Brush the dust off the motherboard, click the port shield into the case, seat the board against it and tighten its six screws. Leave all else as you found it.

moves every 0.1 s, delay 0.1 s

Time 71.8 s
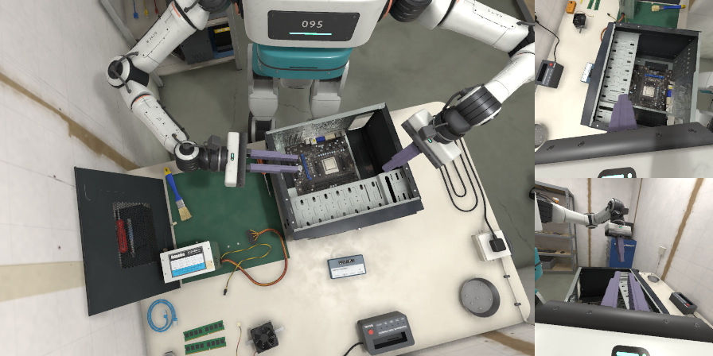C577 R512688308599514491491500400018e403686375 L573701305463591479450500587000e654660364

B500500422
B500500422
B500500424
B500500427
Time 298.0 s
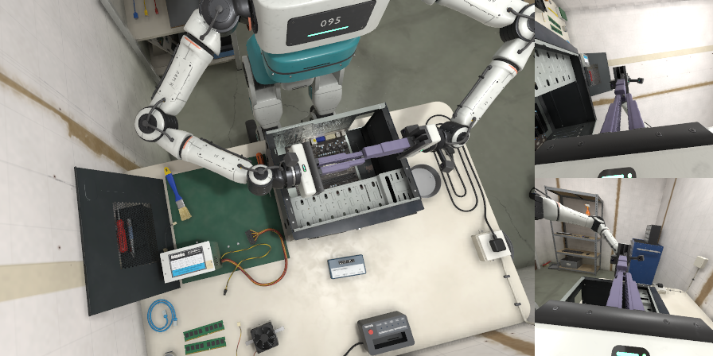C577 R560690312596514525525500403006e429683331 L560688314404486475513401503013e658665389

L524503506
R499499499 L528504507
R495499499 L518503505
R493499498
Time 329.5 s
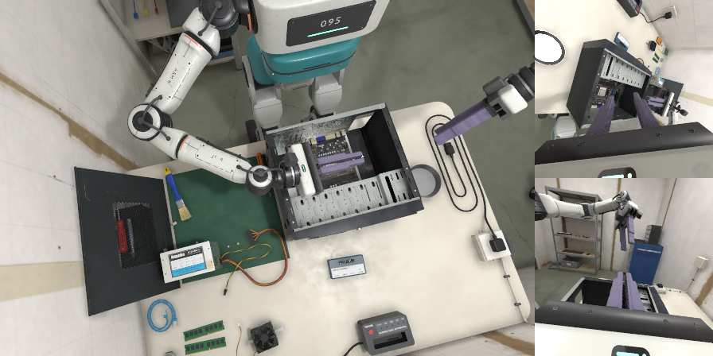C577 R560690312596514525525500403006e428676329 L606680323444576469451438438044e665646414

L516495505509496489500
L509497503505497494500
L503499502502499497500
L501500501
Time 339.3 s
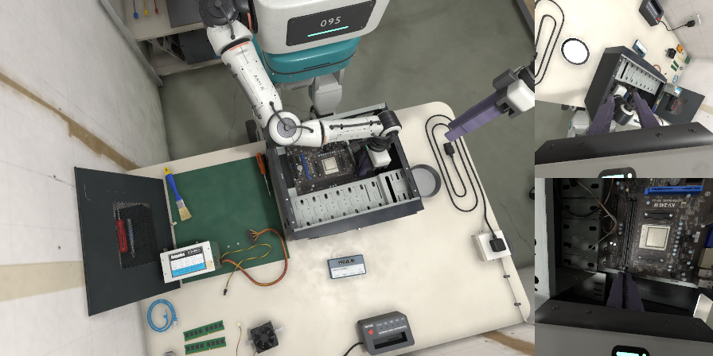C577 R581765321499597474478525594006e509684329 L611678324454585474447450431044e664642411

R501498499
R505497500
R508497502
R506498502
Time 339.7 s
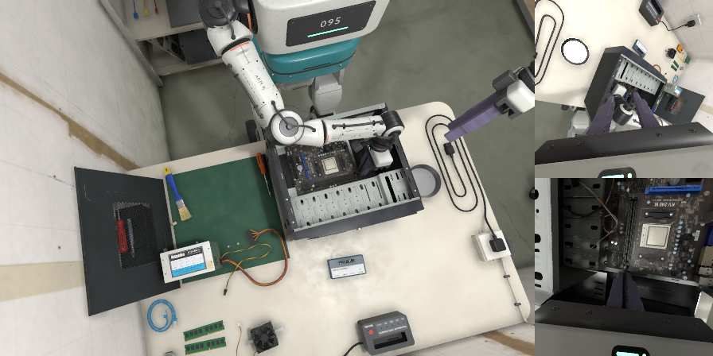C577 R583764321497597474479525595006e511684330 L611678324454585474447450431044e664642411

R503499501
hold
R501500500
hold
hold
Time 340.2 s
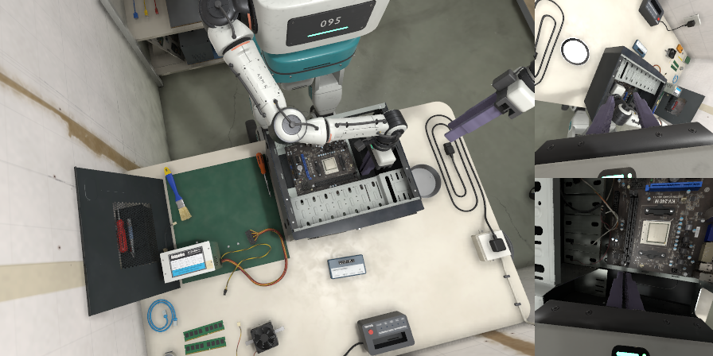C577 R584764321497597474479525595006e512684331 L611678324454585474447450431044e664642411

hold
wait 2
R498503499501500499500
R497506499501500498500
R496506498
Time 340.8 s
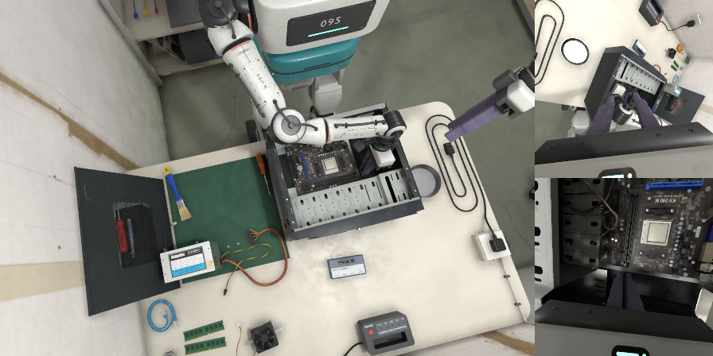C577 R583765321499597475479524595006e511684330 L611678324454585474447450431044e664642411

R496505498500500499500
R496503498500500501500
R496501498500500502500
R496500498500501503500
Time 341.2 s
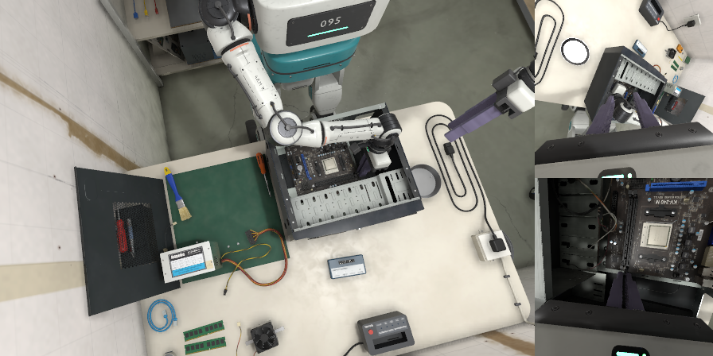C577 R581766320498597475479524595006e510685330 L611678324454585474447450431044e664642411

R497500499
R498500500500500502500
R497500499500500502500
hold
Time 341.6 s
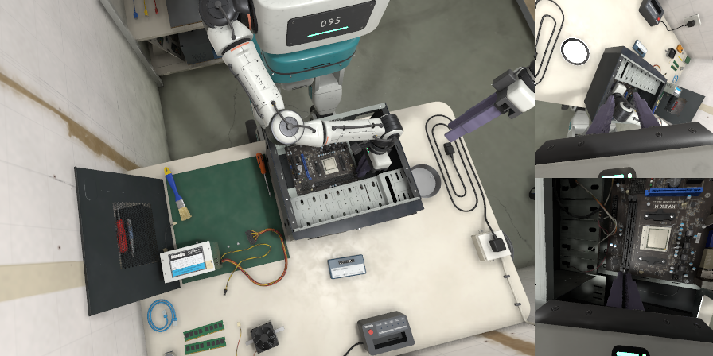C577 R580766320495597475479523595006e511685330 L611678324454585474447450431044e664642411

hold
R499501500499500501500
hold
R500500500500500500500
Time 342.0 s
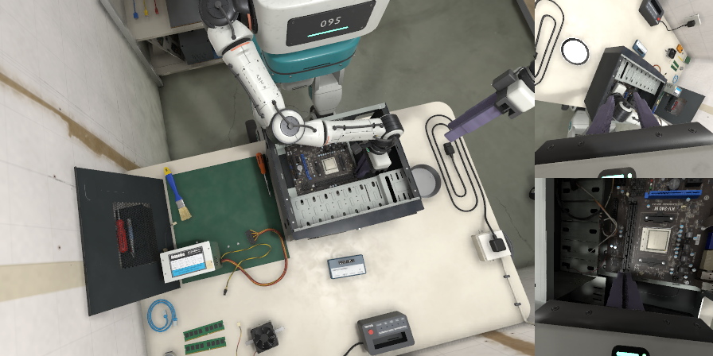C577 R580767320493596475479524595006e511685330 L611678324454585474447450431044e664642411

hold
hold
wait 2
R501495502500500499500
R501489503501500497500
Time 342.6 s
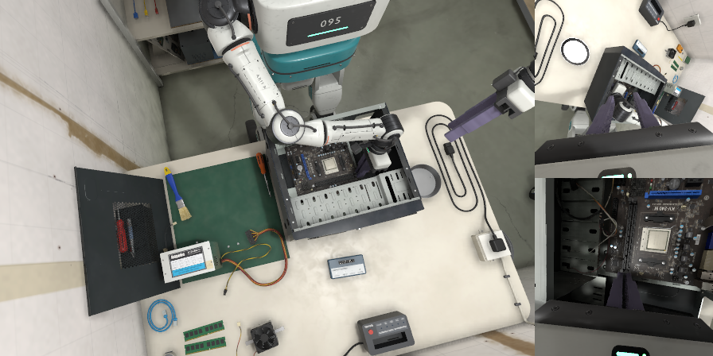C577 R580766320494597475479523595006e511685330 L611678324454585474447450431044e664642411

R497486501501499498500
R491487499500498499500e487491489
R480490496500497499500
R470494493501497499500
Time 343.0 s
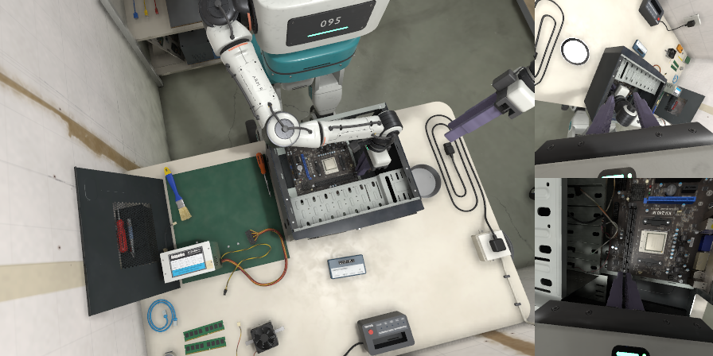C577 R577761320498597475477524594006e504682325 L611679324454585474447450431044e664643411

R462498489501498498500
R457500488501499497500
R455501488501499497500
R455501489501499497500e447494491
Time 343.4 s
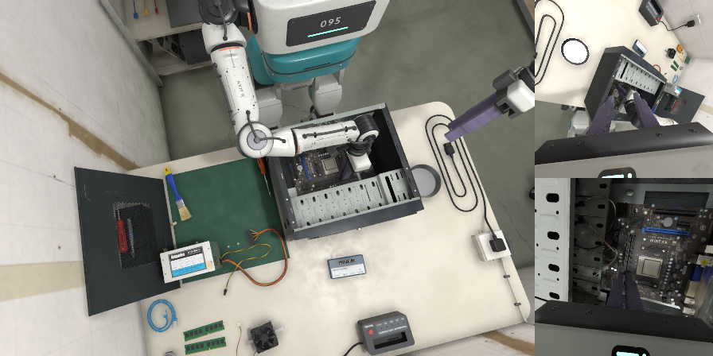C577 R557760315503597476475524594006e482681318 L611678324454585474447450431044e664643411

R455501489502499497500
R457501489502500497500
R466504491501500497500
R477507493
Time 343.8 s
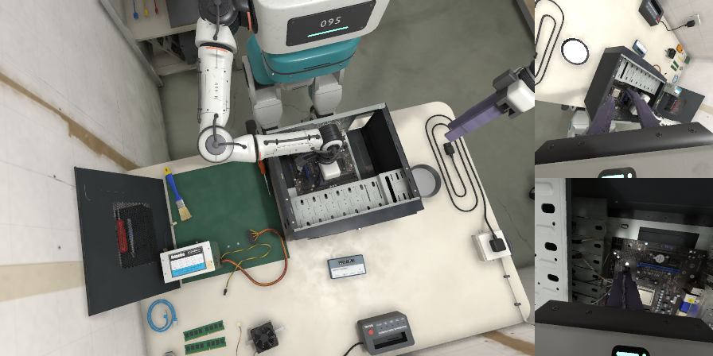C577 R541760310508597478476523594006e460679317 L611678324454585474447450431044e664642411

R488507496
R496504499
R500502500
hold
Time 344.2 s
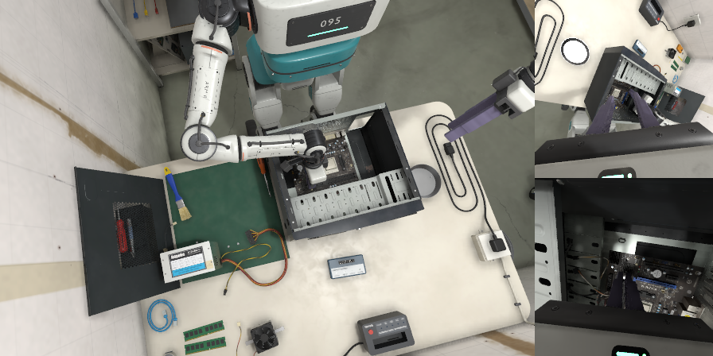C577 R536762309509597478476523594006e458680318 L611679324454585474447450431044e664642411

hold
hold
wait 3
R500503500
R501506500
